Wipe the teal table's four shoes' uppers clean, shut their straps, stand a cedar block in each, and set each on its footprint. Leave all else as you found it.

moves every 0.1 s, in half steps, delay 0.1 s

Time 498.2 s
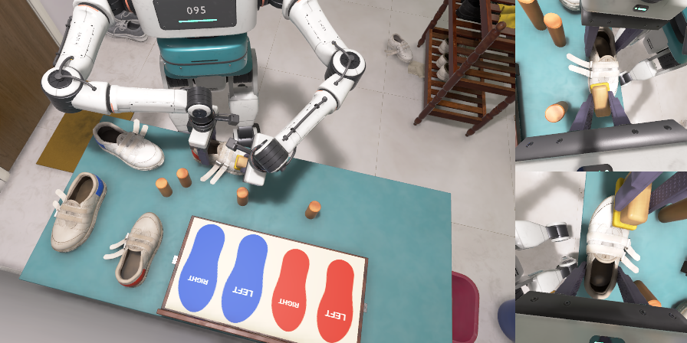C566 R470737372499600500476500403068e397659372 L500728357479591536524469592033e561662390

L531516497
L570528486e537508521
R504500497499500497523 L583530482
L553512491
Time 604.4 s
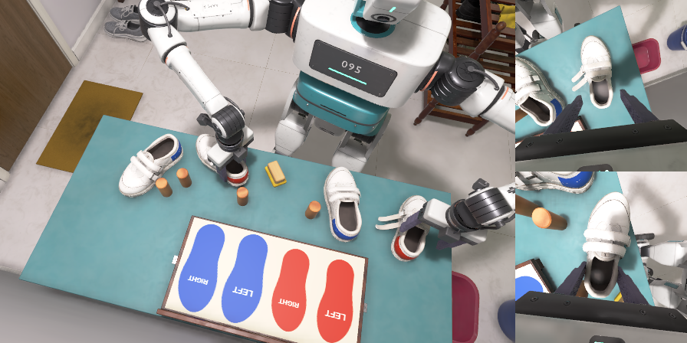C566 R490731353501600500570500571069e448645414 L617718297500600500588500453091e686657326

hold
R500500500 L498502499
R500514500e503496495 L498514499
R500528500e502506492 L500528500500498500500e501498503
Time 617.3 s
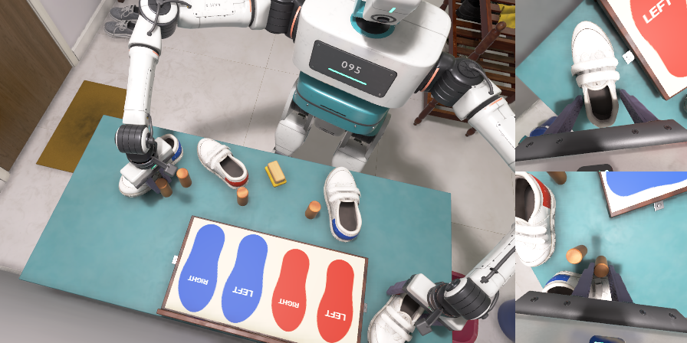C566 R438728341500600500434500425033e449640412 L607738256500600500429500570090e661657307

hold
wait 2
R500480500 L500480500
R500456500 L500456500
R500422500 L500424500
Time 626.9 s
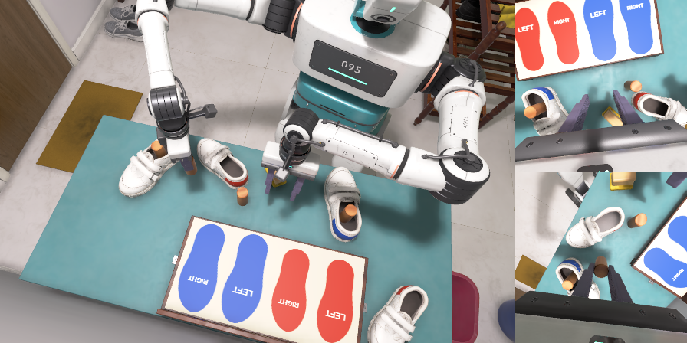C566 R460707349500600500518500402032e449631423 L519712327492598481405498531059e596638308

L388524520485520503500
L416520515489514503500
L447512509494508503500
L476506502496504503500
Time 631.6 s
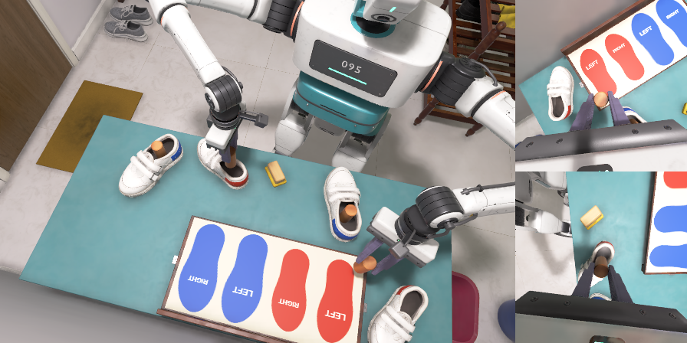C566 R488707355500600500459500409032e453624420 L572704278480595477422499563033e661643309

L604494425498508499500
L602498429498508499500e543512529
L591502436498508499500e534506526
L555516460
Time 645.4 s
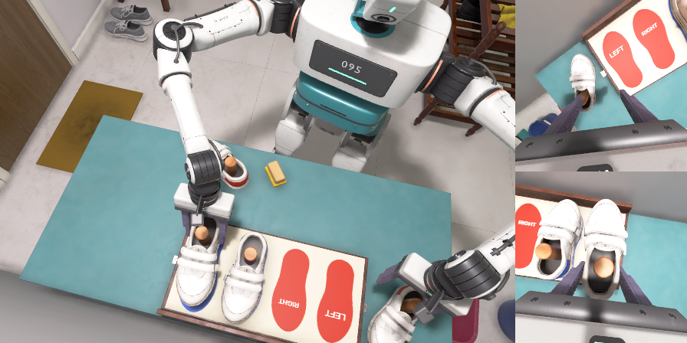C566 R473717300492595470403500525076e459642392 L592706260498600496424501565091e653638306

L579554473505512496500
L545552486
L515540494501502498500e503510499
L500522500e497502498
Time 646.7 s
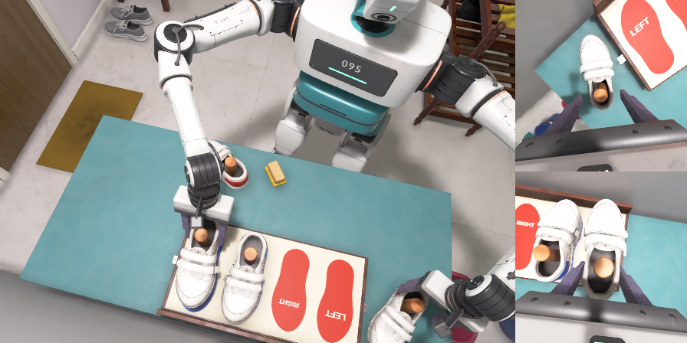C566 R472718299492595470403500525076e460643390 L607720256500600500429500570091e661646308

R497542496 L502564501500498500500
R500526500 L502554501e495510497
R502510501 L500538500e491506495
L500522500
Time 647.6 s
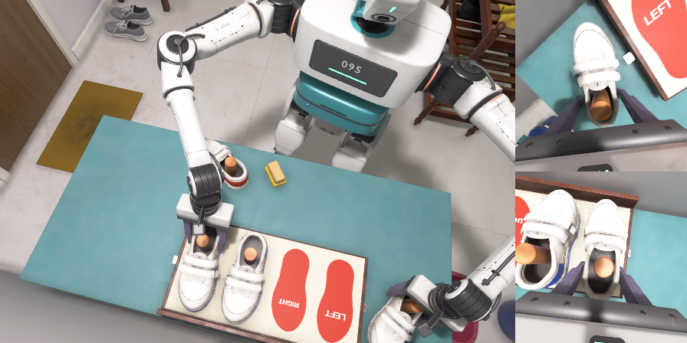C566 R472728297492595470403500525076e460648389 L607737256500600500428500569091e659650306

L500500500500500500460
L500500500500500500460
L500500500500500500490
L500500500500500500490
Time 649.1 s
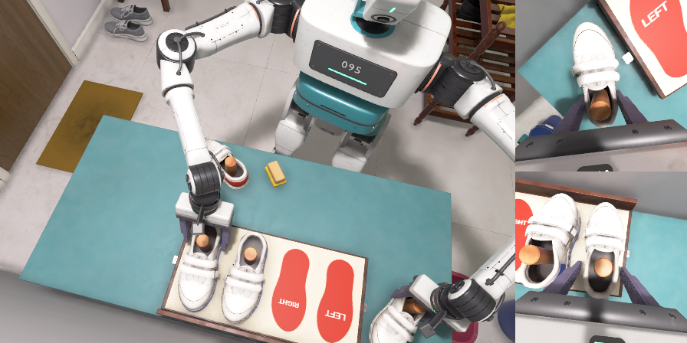C566 R472724297492595470403500525093e460646389 L607733256500600500428500569069e659649307

R508402527506528494500 L475388509500494500500
R516422553510554490500 L446404518500490500500e472456496
R521462574512576486500 L413442532500484500500
R525498587514592487500 L388478540500478500500
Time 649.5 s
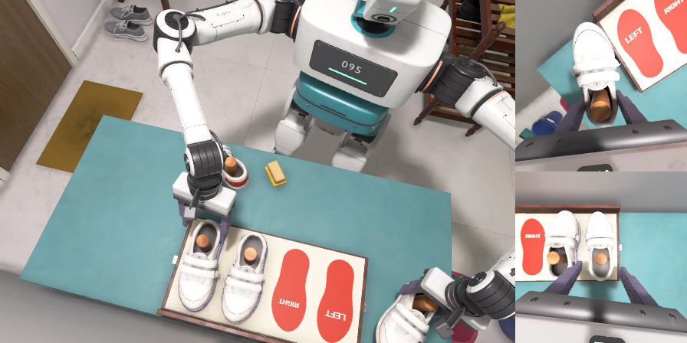C566 R474704303490596475411503545090e461635392 L601711258500600500425500566069e657641307

R526518593514598492500 L376502545500476500500
R527522591512598495500e500480512 L376508545499476502500e418488482
R528522594510598499500e501478510 L376508545499476502500e415488489
R528520594510600503500 L376508545499476502500e406494491
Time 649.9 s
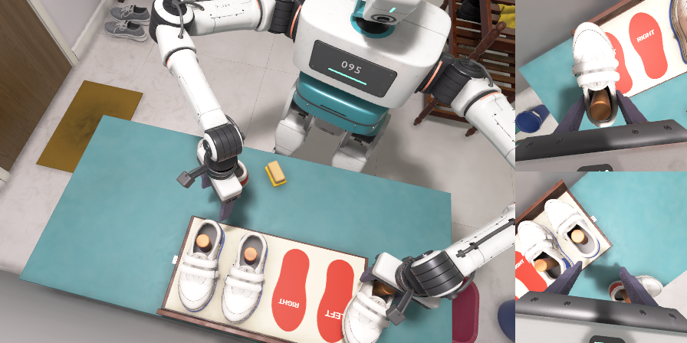C566 R480706322485599492461501592090e460630396 L576710267501600501415500552069e641638303

R526520593509600509500 L376510545499476502500e401498497
R528522589507598513500 L379512544499476502500e400502503
R529526587505594516500 L383514542499476502500e400506511
R524530580504584518500 L393520539499480502500e409512515
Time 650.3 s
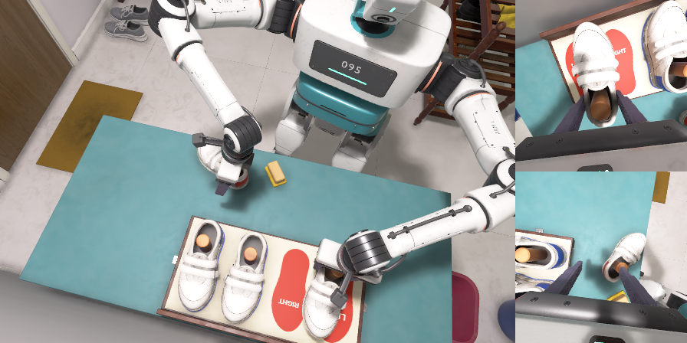C566 R486710342480597511534497594090e461626397 L549712277501600501407501536069e619637302

R516534553504556514500 L431526525499488502500e443516512
R508532523502526505500 L471528511499494502500e479514504
R503518506 L496518500
R500506500
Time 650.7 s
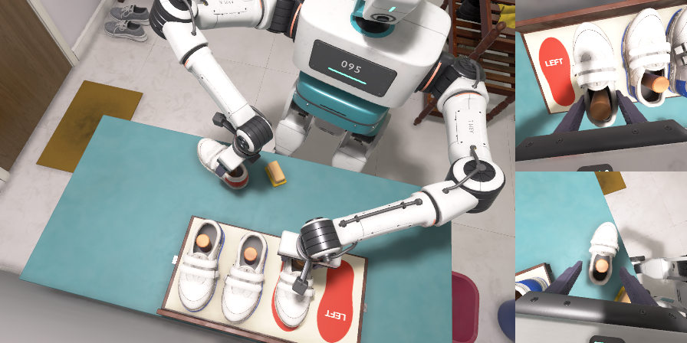C566 R489716354478595521570500572090e462626395 L533717283501600501403500526069e604640304

L500498500497500501500
hold
L501498498
hold
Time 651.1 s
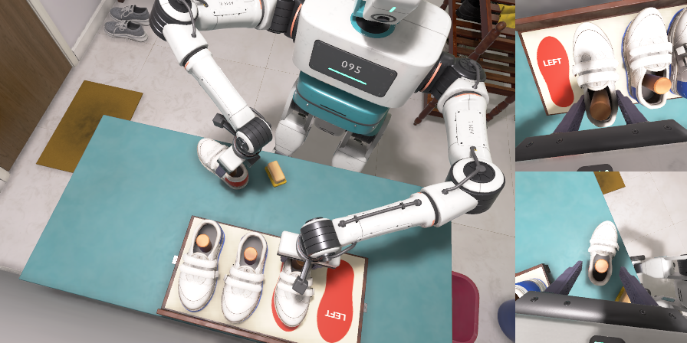C566 R489718354478595522571500571090e462627395 L533718283500600500403500525069e604641304

hold
R500512500 L499508493
R500528500 L498522487
R502548501 L495540488
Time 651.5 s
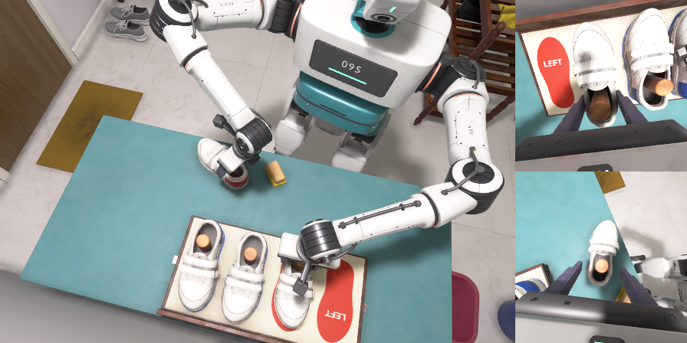C566 R489720354478595522571500571090e462627395 L533720282500600500403500525069e604641304

R502562501 L496550491
R500564500 L497540496
R500554500 L500524500
R500538500 L500508500
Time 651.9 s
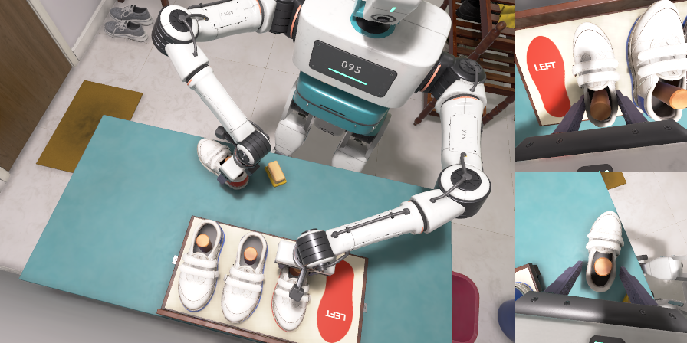C566 R489731354478595522571500571090e462633391 L532728280500600500403500525069e602647304

R502524501
hold
R499502502
hold
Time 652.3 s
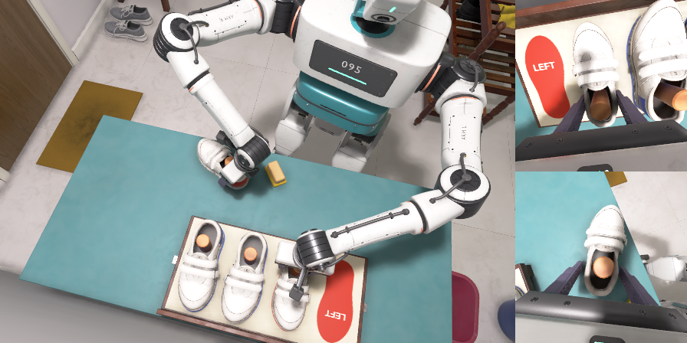C566 R490737354478595522570500571090e462637390 L533730280500600500403500525069e603647304

R500500500500500500460 L500500500500500500517
R500500500500500500460
R500500500500500500460
hold
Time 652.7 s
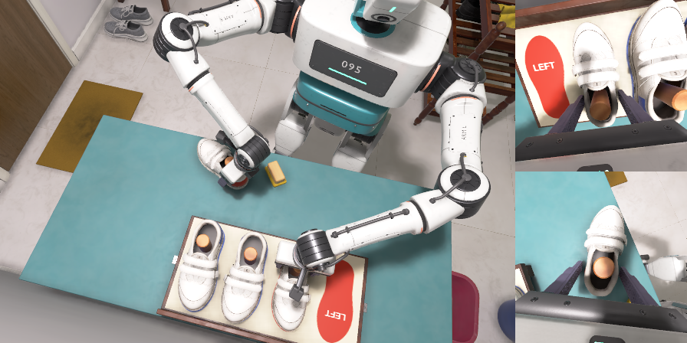C566 R489737354478595522570500571090e462637390 L532730280500600500403500525086e603648304

hold
R500500500500500500460
R500500500500500500490
R500500500500500500490
R500500500500500500490
hold
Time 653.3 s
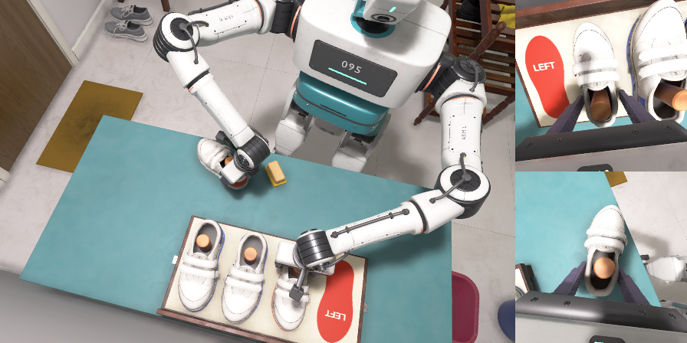C566 R489737354478595522570500571071e462637390 L532730280500600500403500525086e603647304

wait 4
R500480500 L500482500
R500456500 L500460500
R500422500e503454520 L502426501e504458505
R502396497502498501500 L502402501e502446508
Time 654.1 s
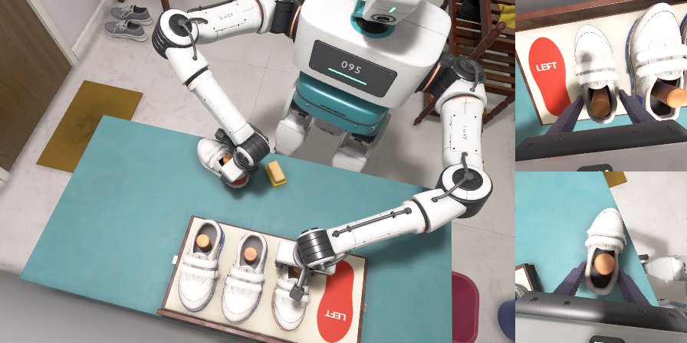C566 R489733354478595522570500571071e461635391 L532726280500600500403500525086e603646304

R507384488502490501500 L508390498e504446509
R515388474502478501500 L519398495
R523396451501464503500 L555436480
R533406433499450502500 L591482468
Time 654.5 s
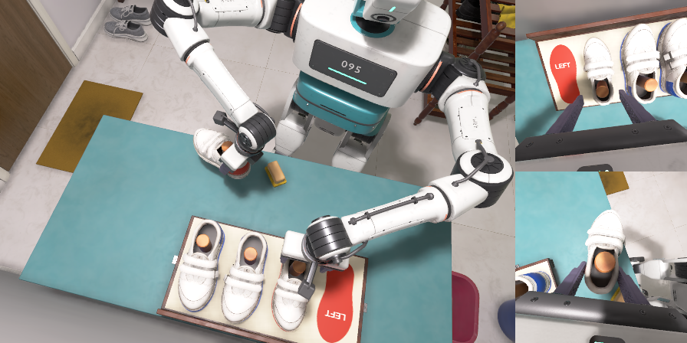C566 R490712352477595520567500575071e464623395 L534706280500600500403500525086e605634305

R543424414500436500500 L610522463e595502482
R551444400502426501500 L609542465
R555464393500420500500 L604548466
R558480393500420500500e555504451 L595548469
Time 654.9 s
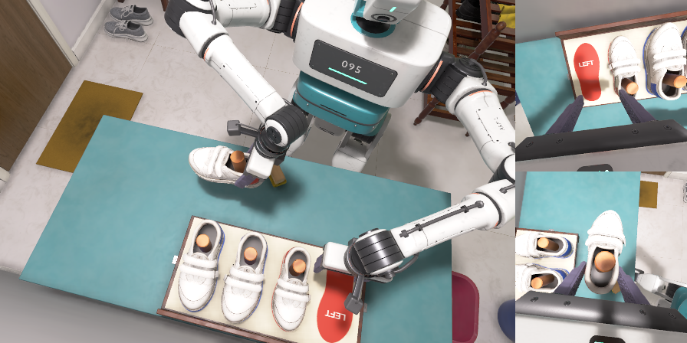C566 R498694336471595510531500595071e474618387 L553704274500600500403500525086e625634302

R556488392499420502500 L573536477
R559490391497418501500 L545522486
R559492391498418499500 L522508494
R558492393497420501500 L505502498
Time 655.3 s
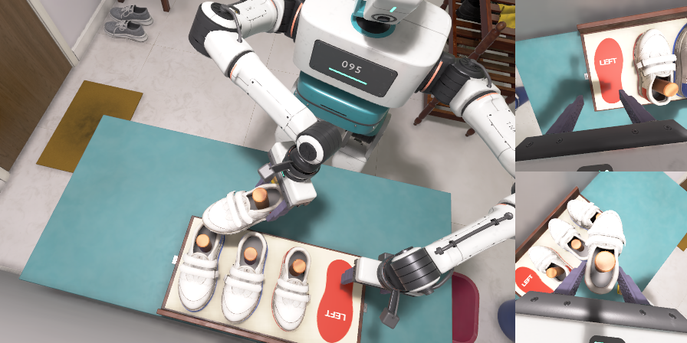C566 R511689313470595492471499596071e486621377 L571713268499600500403499525086e638639302

R558494397497422501500
R555498405497428501500 L500500500
R536510435497452501500
R515522469497478501500
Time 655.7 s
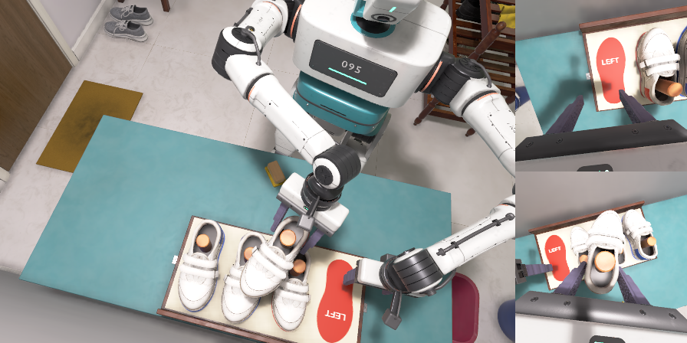C566 R525688288483596476418500558071e497627368 L572713267500600500403500525086e639639302

R501516489
R497504496497498501500
hold
R500500500
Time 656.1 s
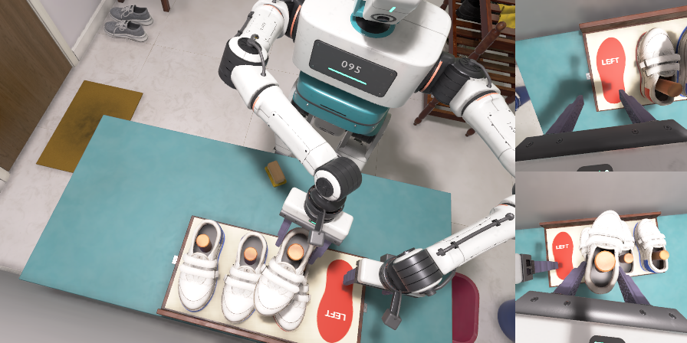C566 R527691284485595473413500549071e498630366 L572713267500600500403500525086e639639302

B500500501
B500500511
R500498500 B500500527
R503498499 L504500500 B500500544
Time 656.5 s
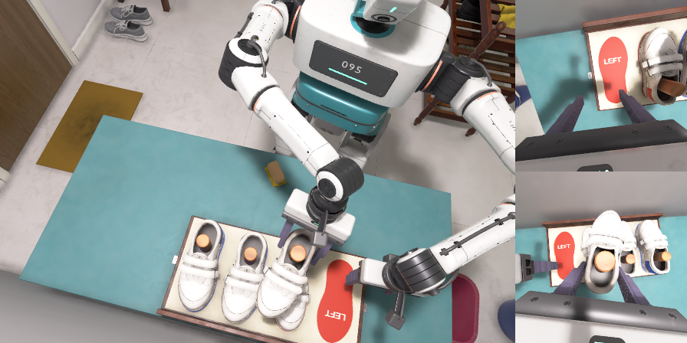C566 R530691283486595473412500547071e499630366 L576713267500600500403500523086e640639303

R505498498 B500500556
B500500560
B500500556
B500500546
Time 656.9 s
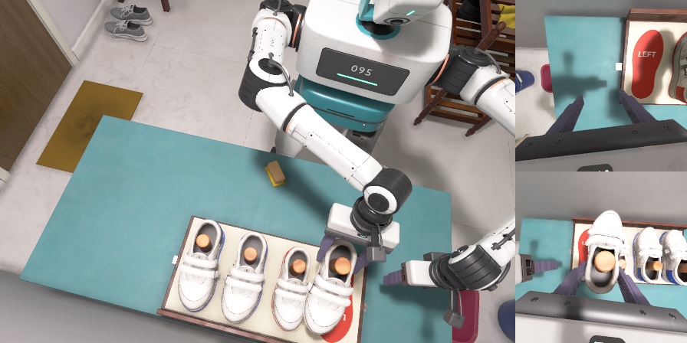C566 R554691277490595471405500532071e508630353 L601713268500600500400500506086e657639313

B500500529
R497498501
R496498500 L496500500
hold
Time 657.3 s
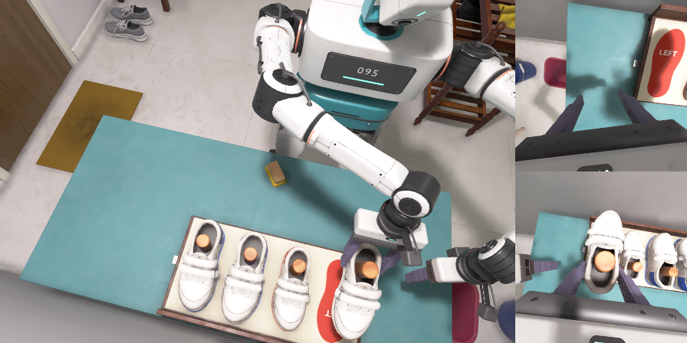C566 R564691275492595470403500525071e515630347 L612713270499600500400499499086e667639321

hold
R502498501
hold
hold
R500506491
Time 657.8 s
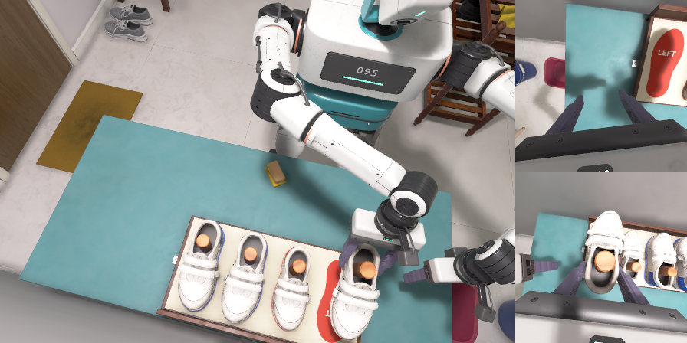C566 R563691275492595470403500525071e514630347 L611713270500600500400500500086e666639321

R503520483
R502546485
R500566491
R500576496
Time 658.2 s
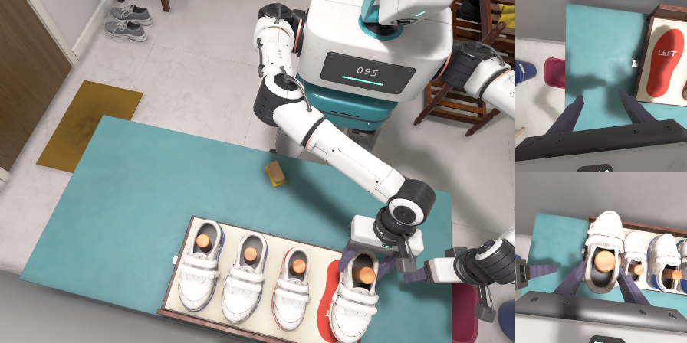C566 R563697273492595471403500525071e515633346 L611713270500600500400500499086e666639321

R500576500
R500576500
R500576500
R502574501
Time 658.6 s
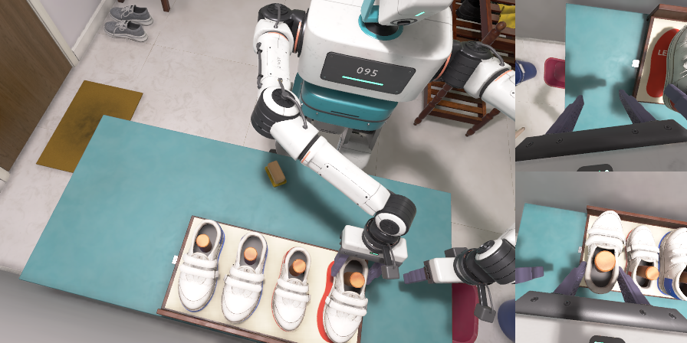C566 R563711272492595470403500525071e514641344 L611713270500600500400500499086e666639321

R502566501
R500548500
R498528499500500500515
R499514502
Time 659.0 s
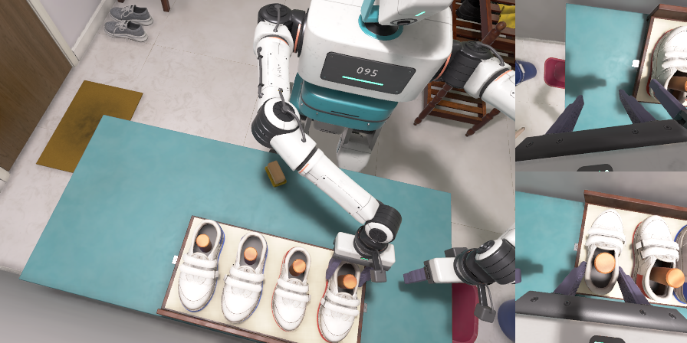C566 R563728272492595470403500525071e515648343 L611713270500600500400500499086e666639321

hold
hold
hold
hold
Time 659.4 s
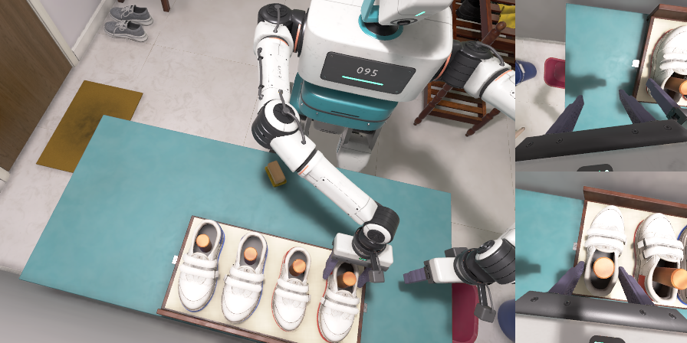C566 R563729272492595470403500525086e515649343 L611713270500600500400500499086e666639321

hold
hold
R500480500
R501454503
R505426516
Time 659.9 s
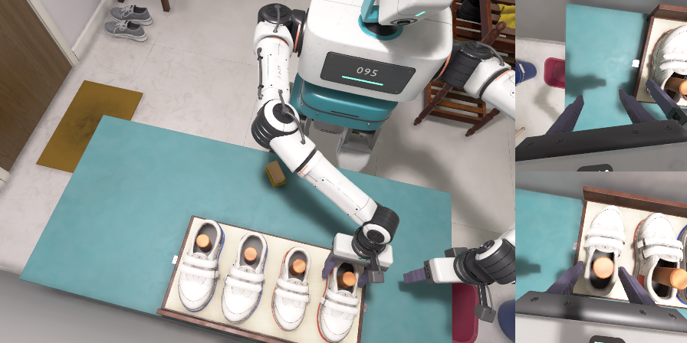C566 R563728272492595470403500525086e515649343 L611713270500600500400500499086e666639321

R511410534500500500514
R517408560
R520420582
R526442601
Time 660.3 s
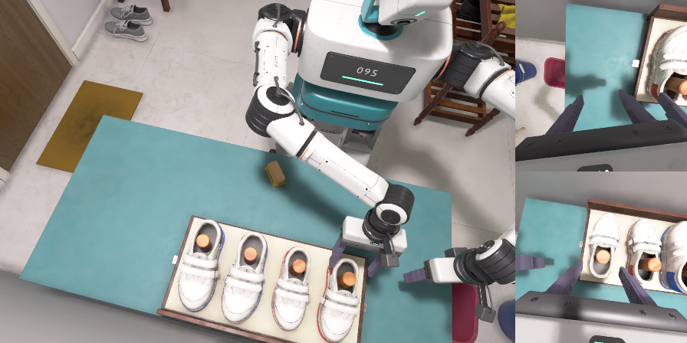C566 R565710280492595470403500525096e511637345 L611713270500600500400500499086e666639321

R529464608e482450520
R523482586
R514490556
R506498526
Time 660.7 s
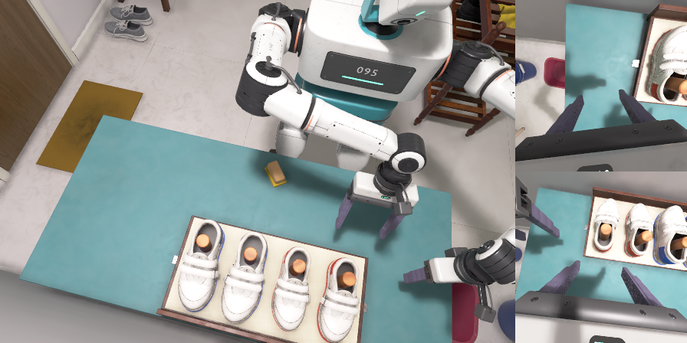C566 R570701300492595469403500525100e507627349 L611713270500600500400500499086e666639321

R502500508
hold
hold
hold
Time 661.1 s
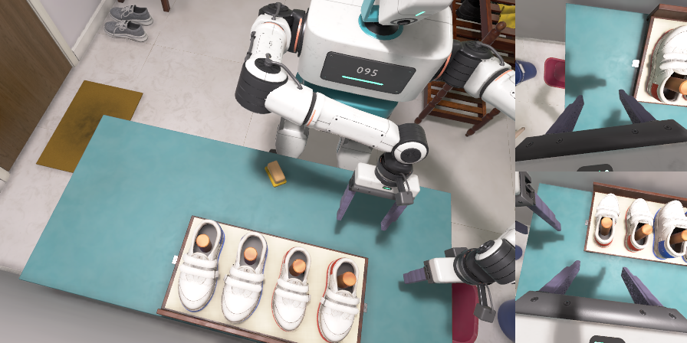C566 R571700304492595470403500525100e507626349 L611713270500600500400500499086e666639321

hold
hold
hold
hold
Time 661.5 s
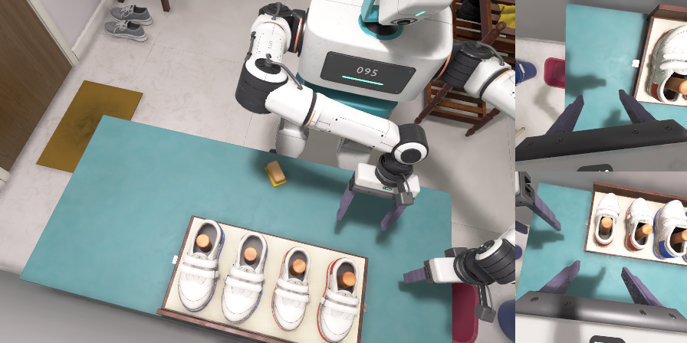C566 R571700304492595470403500525100e507626349 L611713270500600500400500499086e666639321

hold
hold
hold
hold
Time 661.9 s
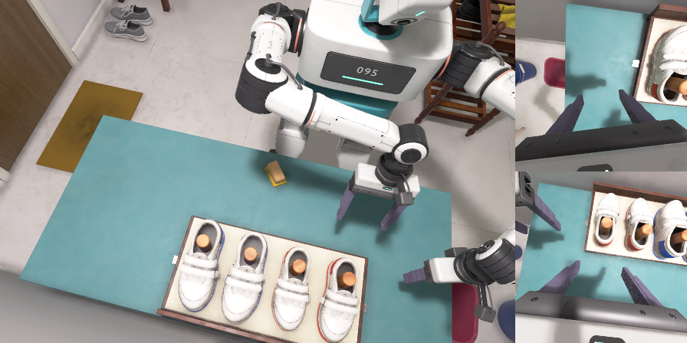C566 R571700304492595470403500525100e507626349 L611713270500600500400500499086e666639321

done
